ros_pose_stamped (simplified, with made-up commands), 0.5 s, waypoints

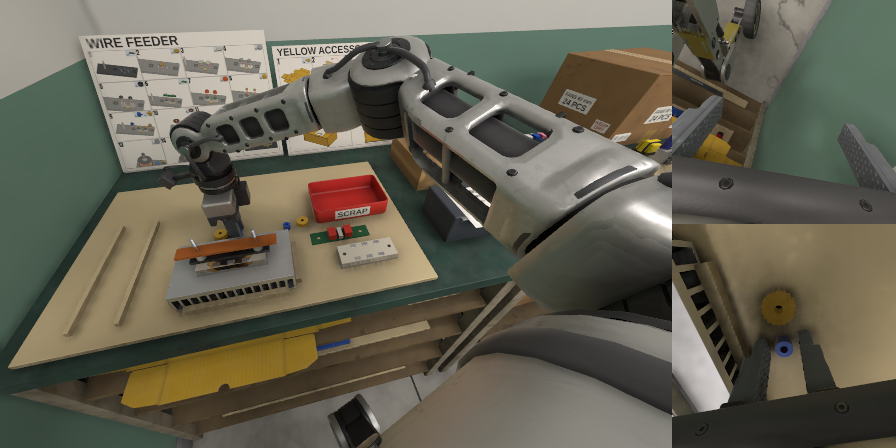R 531 -47 24, 0 0 -100, 96 -30 0, 28. L 20 375 246, 0 0 -100, 0 100 0, 110. Base. Head -30 45. Camera 110 -41 408, 61 -36 -70, -51 -86 0
right_pose: {position: {x: 0.5309, y: -0.0472, z: 0.0243}, orientation: {x: 0.805, y: 0.594, z: 0.001, w: 0.001}}
right_gripper: {position: 0.0277}
left_pose: {position: {x: 0.0196, y: 0.3750, z: 0.2458}, orientation: {x: 0.000, y: 1.000, z: 0.000, w: 0.000}}
left_gripper: {position: 0.1100}
base: {forward: 0.0000, left: 0.0000, turn_left: 0.000}
head: {pan: -0.531, tilt: 0.781}

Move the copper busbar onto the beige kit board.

right_pose: {position: {x: 0.5307, y: -0.0471, z: 0.0672}, orientation: {x: 0.805, y: 0.593, z: 0.001, w: 0.001}}
